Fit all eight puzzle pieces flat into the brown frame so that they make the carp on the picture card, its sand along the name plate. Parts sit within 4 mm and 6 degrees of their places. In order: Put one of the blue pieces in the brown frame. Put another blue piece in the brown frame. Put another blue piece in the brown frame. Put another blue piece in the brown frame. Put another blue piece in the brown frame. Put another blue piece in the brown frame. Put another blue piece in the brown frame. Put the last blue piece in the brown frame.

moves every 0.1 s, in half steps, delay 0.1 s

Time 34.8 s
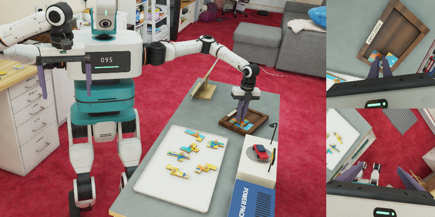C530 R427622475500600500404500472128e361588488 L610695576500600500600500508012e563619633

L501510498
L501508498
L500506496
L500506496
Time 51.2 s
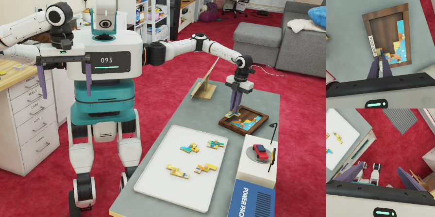C530 R427622475500600500404500472128e361588489 L603690587500600500573500432011e554620644

L503528503500498500500
L500522500
L500512500
hold
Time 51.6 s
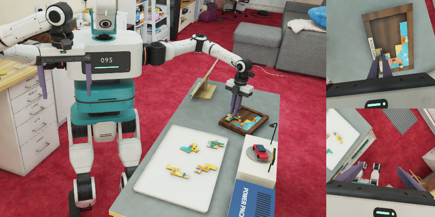C530 R427622475500600500404500472128e361588488 L604695588500600500574500433011e554621644

L500502500
hold
hold
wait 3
L500504500
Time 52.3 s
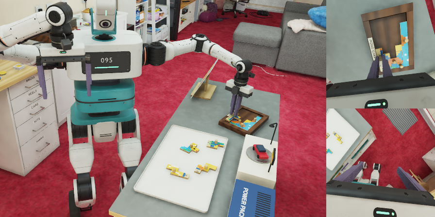C530 R427622475500600500404500472128e361588488 L604695588500600500574500433011e554621644

L499506497500502500500
L499508497
L500510500
L498508499
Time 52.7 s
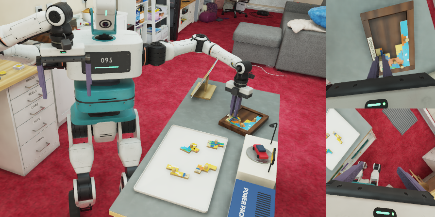C530 R427622475500600500404500472128e361588488 L604697588500600500574500432011e555621644

L496506498
L498506499
hold
hold
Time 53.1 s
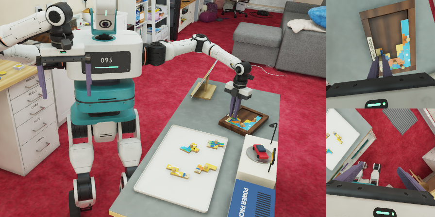C530 R427622475500600500404500472128e361588488 L604698588500600500574500433011e555621644

hold
L500504500500500500510
L500504500500500500509
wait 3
L500498500
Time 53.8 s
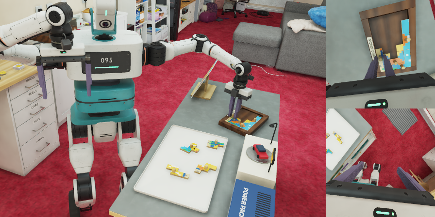C530 R427622475500600500404500472128e361588488 L604698588500600500574500433020e555621643

L500486500
L500464500
L495460491500498500500
L486476472500494500500e509502493
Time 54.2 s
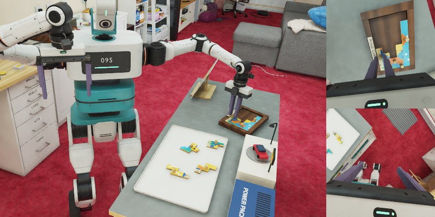C530 R427622475500600500404500472128e361588488 L604695588500600500574500433020e554620644

L477492447500488500500e517506479
L468494426500482500500e528502468
L459492407500480500503e538498455
L452492396500478500500e543500444
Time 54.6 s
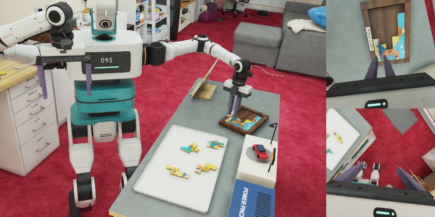C530 R427622475500600500404500472128e361588488 L599691577500600500579500439020e558620640

L448492390499476502504e547502435
L447494387499474502500
L449496388499474502500
L449498388498474499500
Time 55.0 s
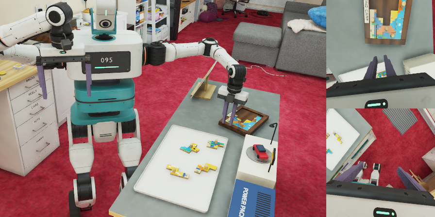C530 R427622475500600500404500472128e361588488 L588689553500600501589500454024e568620625

L449498388498474499503
L450500386497474501500
L450502386499474502500
L449504388500476500500e514498389
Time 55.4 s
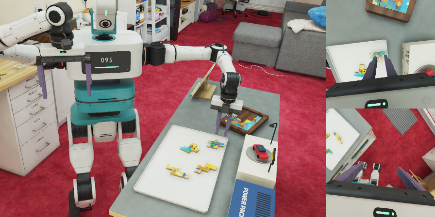C530 R427622475500600500404500472128e361588488 L576689529500600500596500473027e575620604

L449506388498476499500e505496389
L449508388498474499500e494498389
L452512396498476499500e487500397
L459520411498480499500
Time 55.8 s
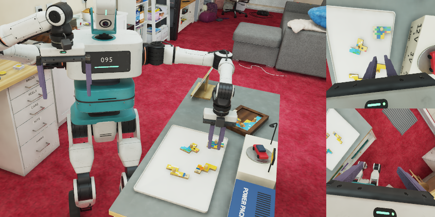C530 R427622475500600500404500472128e361588488 L565691504500600501600500492027e576620578

L471520434497486501500
L483516458497492501500
L490510476498494499500
L496506490
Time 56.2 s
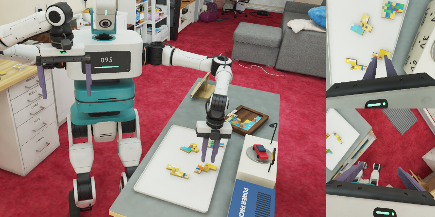C530 R427622475500600500404500472128e361588488 L558694489500600501600500503027e571621562

L500502496
hold
L500500500
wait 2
L502520501
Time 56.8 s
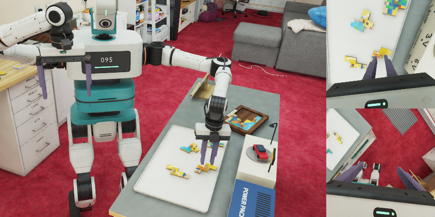C530 R427622475500600500404500472128e361588488 L557695487500600500600500505027e571621561

L502536501
L500532500
L500518500
hold
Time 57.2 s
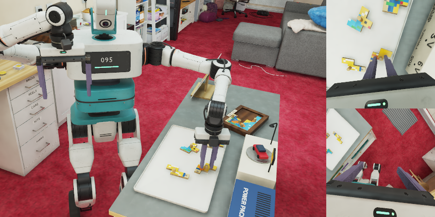C530 R427622475500600500404500472128e361588488 L557701487500600500600500505027e571623561

hold
L501500498500500500473
hold
hold
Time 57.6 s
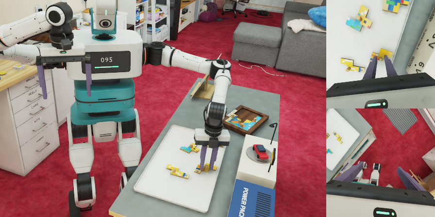C530 R427622475500600500404500472128e361588488 L557702487500600500600500505027e571624560

hold
hold
hold
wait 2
L499464502
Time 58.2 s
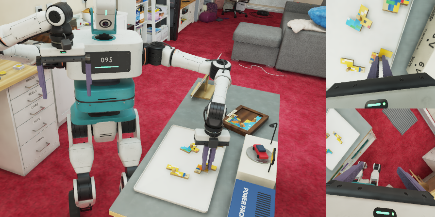C530 R427622475500600500404500472128e361588488 L557702487500600500600500505012e571624560

L500432504500502500500
L507434520500510500500
L515454543500520500500
L527474570500532500500
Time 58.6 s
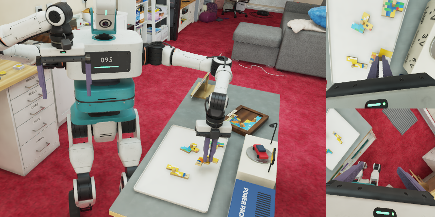C530 R427622475500600500404500472128e361588488 L558691489500600500600500501012e572620563

L536486591502544501500
L542492606502550501500
L547492615502556501500
L550494620502558501500
